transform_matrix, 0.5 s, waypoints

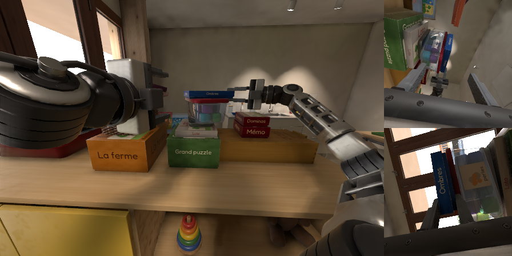R 419 -549 281, 90 44 0, 0 0 -100, 30. L 389 -220 282, 51 -86 0, 0 0 100, 84. Camera 110 -62 293, 72 -64 -27, -66 -75 0
right matrix: 0.441 -0.002 0.897 0.419 -0.897 -0.003 0.441 -0.549 0.002 -1.000 -0.003 0.281; gripper: 0.030
left matrix: 0.863 -0.004 0.506 0.389 0.506 0.002 -0.863 -0.220 0.002 1.000 0.004 0.282; gripper: 0.084

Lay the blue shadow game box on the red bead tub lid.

right matrix: 0.440 -0.002 0.898 0.423 -0.898 -0.004 0.440 -0.552 0.003 -1.000 -0.003 0.281; gripper: 0.048
left matrix: 0.863 -0.004 0.506 0.388 0.506 0.000 -0.863 -0.220 0.003 1.000 0.002 0.282
